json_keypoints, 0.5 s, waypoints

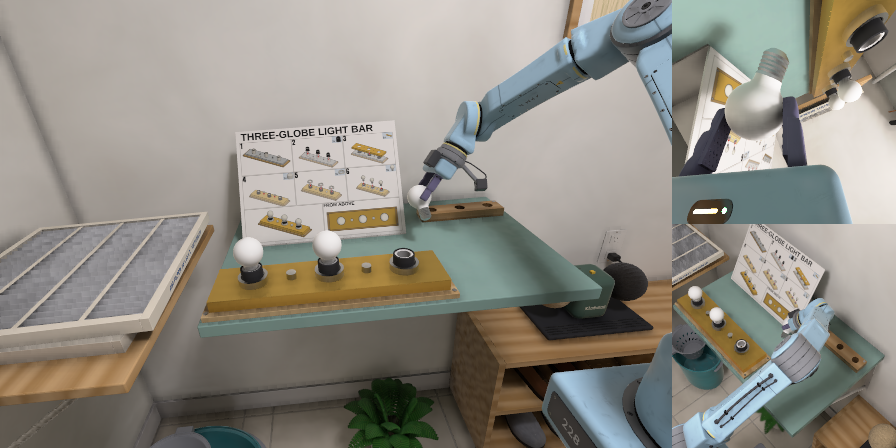R 236 -520 130, 60 20 -78, 1 97 25, 53. Camera 477 218 432, -4 -90 -43, -100 7 -6
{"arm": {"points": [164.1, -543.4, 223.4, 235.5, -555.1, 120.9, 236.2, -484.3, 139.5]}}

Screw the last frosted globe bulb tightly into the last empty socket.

{"arm": {"points": [180.1, -490.6, 224.1, 274.1, -477.2, 144.0, 239.7, -424.3, 137.6]}}
